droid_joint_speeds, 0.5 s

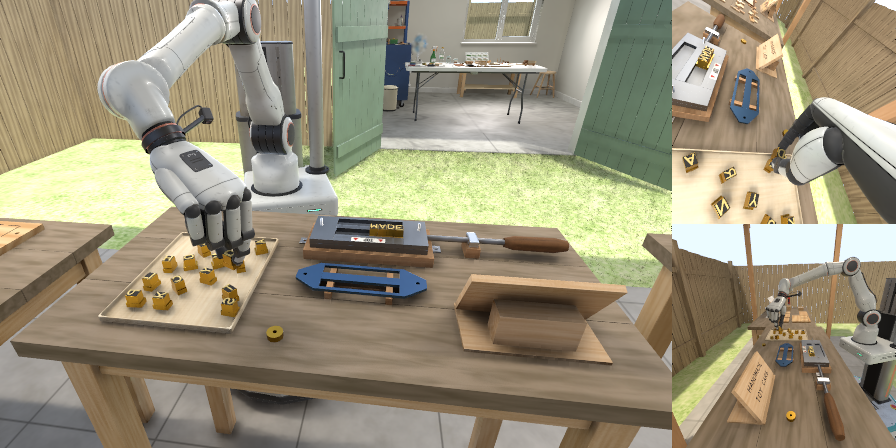R joints 23 22 87 22 71 -104, 674 -110 948, 2 2 -100, 72 69 3, 5, tips 22 47 176, 22 84 178, 9 62 92, -14 59 82, -31 59 74. Torso joints 402. Base. Camera 1246 -40 1294, -86 17 -47, 20 98 -1

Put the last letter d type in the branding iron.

[-0.49, -0.60, 0.69, -0.21, -0.93, 1.63, 1.00, 0.000, 0.000, 0.000, 0.000, 0.000, 0.000, 0.000, 0.002, -0.003, -0.002, 0.003, -0.001, 0.000, 0.000, 0.000, 0.000, 0.000, 0.000, 0.000]
